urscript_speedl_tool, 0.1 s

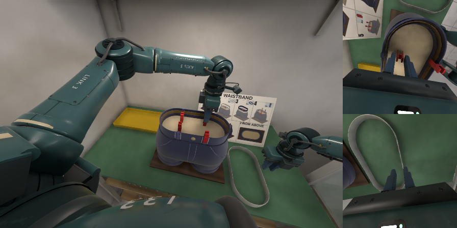R 434 512 238, 0 100 0, 97 0 -22, 20. L 151 329 369, 0 100 0, -22 0 -98, 23. Base. Head 25 40. Camera 610, 0 64 77, 100 0 0

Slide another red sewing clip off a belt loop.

speedl(in_tool([0.000, 0.000, 0.000, 0.00, 0.00, 0.00]), a=5) # right
rq_move(209) # right
speedl(in_tool([0.002, 0.002, 0.003, 0.00, 0.00, 0.00]), a=5) # left
rq_move(180) # left
set_base([0.000, 0.000, 0.00])
set_head([0.00, 0.00])
